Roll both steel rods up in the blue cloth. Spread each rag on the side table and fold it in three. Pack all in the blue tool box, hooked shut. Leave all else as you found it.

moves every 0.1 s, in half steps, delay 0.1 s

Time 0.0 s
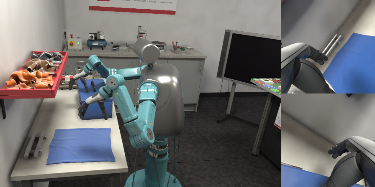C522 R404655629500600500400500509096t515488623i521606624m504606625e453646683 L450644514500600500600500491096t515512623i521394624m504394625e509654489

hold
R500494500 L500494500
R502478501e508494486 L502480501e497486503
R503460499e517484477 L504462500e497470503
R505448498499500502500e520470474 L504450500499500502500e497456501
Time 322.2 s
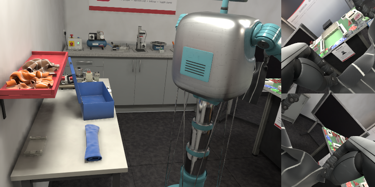C522 R702590634506599513545486588000t513543623i517555625m504549623e710581544 L670590668513599506409514461000t517461624i521451625m503455624e582564693

B499501557
B499501563
B499501568
B499501573
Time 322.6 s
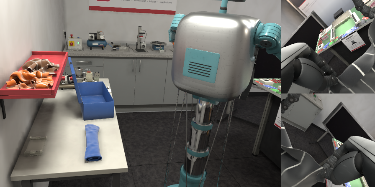C522 R690590651504599514528486595000t513543623i517555625m504549623e713581562 L652590678512599508418514445000t517461624i521451625m503455624e562564687

B498501576
B498501579
B498501580
B499501581
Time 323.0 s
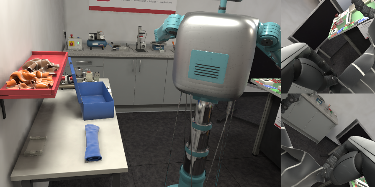C522 R669590669501599514505486599000t513543623i517555625m504549623e713581588 L625590687510599510433514427000t517461624i521451625m503455624e537564675

B499501581
B499501580
B498501577
B498501573
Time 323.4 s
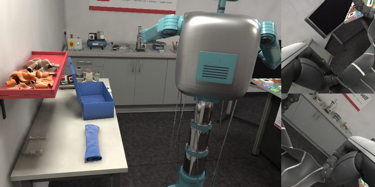C522 R643590682497599514481486597000t513543623i517555625m504549623e706581615 L597590689507599513453514413000t517461624i522449626m503456624e514564655

B499501569
B499501565
B499501559
B499501552
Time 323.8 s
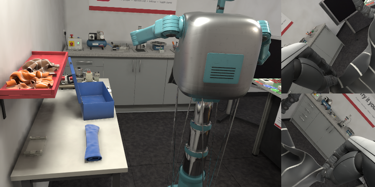C522 R620590688494599513461486591000t513543623i517555625m504549623e694581635 L573590685504599513472514405000t516460624i522449626m503456624e498564634

B499500544
B499500536
B499500528
B500501520
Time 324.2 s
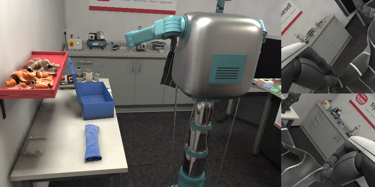C522 R605590689493599512450486585000t513543623i517555625m504549623e685581647 L559590680502599514484514402000t516460624i522449626m503456624e490564619

B500500511
hold
hold
hold
